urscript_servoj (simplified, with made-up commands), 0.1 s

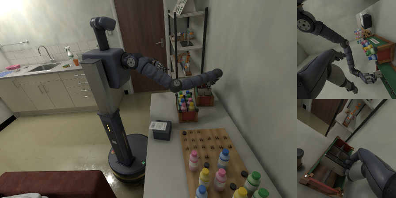R joints -10 59 41 58 87 -78 -66, 367 -702 940, 8 4 -100, 96 28 9, 0, tips 15 38 123, 24 51 125, 6 51 125, -10 43 56, -22 42 51. L joints 74 -13 -95 54 -14 59 11, 387 -333 1074, -4 -96 -28, 98 1 -18, 96, tips 15 12 123, 21 -106 124, 4 -106 125, -13 -107 122, -28 -104 102. Torso joints 772. Base. Camera -756 -765 1572, 73 42 -54, 42 -90 -13
right: servoj([-0.1692, 1.0237, 0.7088, 1.0173, 1.5213, -1.3527, -1.1587])
right: rq_move(255)
right: set_thumb([0.015, 0.038, 0.123])
right: set_index([0.024, 0.051, 0.125])
right: set_middle([0.006, 0.051, 0.125])
right: set_ring([-0.010, 0.043, 0.056])
right: set_little([-0.022, 0.042, 0.051])
left: servoj([1.2879, -0.2320, -1.6564, 0.9471, -0.2439, 1.0280, 0.1889])
left: rq_move(0)
left: set_thumb([0.015, 0.012, 0.123])
left: set_index([0.021, -0.106, 0.124])
left: set_middle([0.004, -0.106, 0.125])
left: set_ring([-0.013, -0.107, 0.122])
left: set_little([-0.028, -0.104, 0.102])
set_torso([0.772])
set_base([0.000, 0.000, 0.0000])

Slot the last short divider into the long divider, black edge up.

right: servoj([-0.1490, 1.0097, 0.6849, 0.9925, 1.5155, -1.3349, -1.1850])
right: set_thumb([0.023, 0.084, 0.092])
right: set_index([0.016, 0.026, 0.110])
right: set_middle([0.003, 0.024, 0.105])
right: set_little([-0.021, 0.041, 0.052])
set_base([0.000, 0.000, 0.0003])
